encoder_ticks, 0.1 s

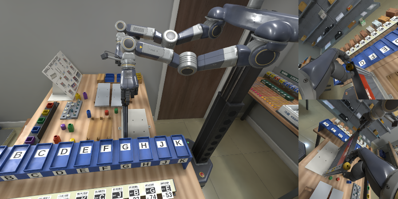R joints -7 79 54 25 -16 -100 -99, 646 -128 1189, 0 -1 -100, 0 100 -1, 32, tips 15 24 124, 23 70 125, 7 70 125, -10 40 66, -21 39 59. L joints -23 72 33 34 -70 -101 88, 647 192 1190, 0 0 -100, 0 -100 0, 32, tips 15 -23 124, 24 -70 126, 6 -70 125, -10 -40 66, -22 -39 60. Torso joints 820. Base. Camera 657 729 1610, -18 -77 -61, -98 15 10
1967,2942,2665,2332,1861,907,925,32,15,24,124,23,70,125,7,70,125,-10,40,66,-21,39,59,1790,2863,2429,2431,1256,902,3048,32,15,-23,124,24,-70,126,6,-70,125,-10,-40,66,-22,-39,60,820,0,0,2048

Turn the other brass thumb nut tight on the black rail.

1967,2941,2665,2332,1861,907,925,32,15,25,124,23,69,125,7,69,125,-10,40,66,-21,39,59,1790,2863,2428,2431,1256,903,3047,31,15,-24,124,24,-69,126,6,-69,125,-10,-40,65,-21,-39,59,820,0,0,2048
